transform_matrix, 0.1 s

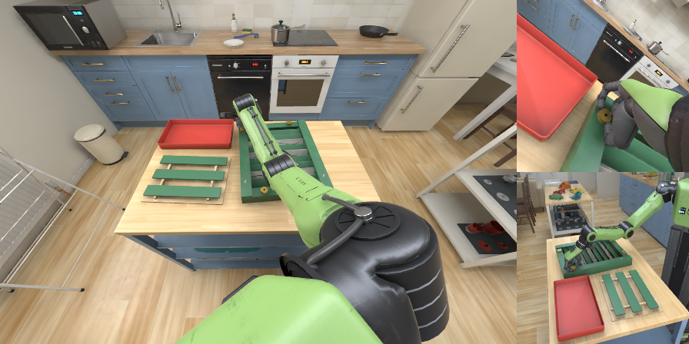R 701 -366 52, 0 0 -100, 87 -50 0, 8, tips 3 31 106, 31 63 108, 7 44 74, -10 41 67. Base. Head -35 52. Camera 112 -43 585, 51 -35 -79, -57 -82 0
matrix: 0.496 0.868 0.000 0.701 0.868 -0.496 -0.001 -0.366 -0.001 0.000 -1.000 0.052; gripper: 0.008; thumb: 0.003 0.031 0.106; index: 0.031 0.063 0.108; middle: 0.007 0.044 0.074; ring: -0.010 0.041 0.067
base: 0.000 0.000 0.000
head: -0.609 0.906

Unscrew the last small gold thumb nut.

matrix: 0.496 0.868 0.000 0.701 0.868 -0.496 -0.001 -0.365 -0.001 0.000 -1.000 0.052; gripper: 0.014; thumb: 0.009 0.027 0.106; index: 0.025 0.069 0.108; ring: -0.010 0.041 0.066
head: -0.608 0.906
